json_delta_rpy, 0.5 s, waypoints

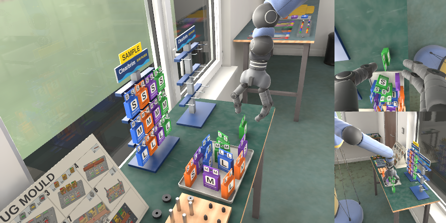R 664 -391 117, 7 19 -98, -100 4 -6, 66, tips 0 -45 176, 15 43 178, -15 43 178. Base. Camera 325 494 692, 57 -65 -50, -80 -59 -13

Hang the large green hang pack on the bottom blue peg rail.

{"arm": {"position": {"x": -36.8, "y": -5.7, "z": -14.4}, "rotation": {"roll": 23.1, "pitch": -11.2, "yaw": -25.6}, "grip": 0.44, "thumb": {"thumb_x": 0.0, "thumb_y": -0.6, "thumb_z": 0.0}, "index": {"index_x": 0.0, "index_y": 1.3, "index_z": 0.0}, "middle": {"middle_x": 0.0, "middle_y": 1.3, "middle_z": 0.0}}, "base": {"forward": 0.1, "left": 0.1, "turn_left": 0.1}}
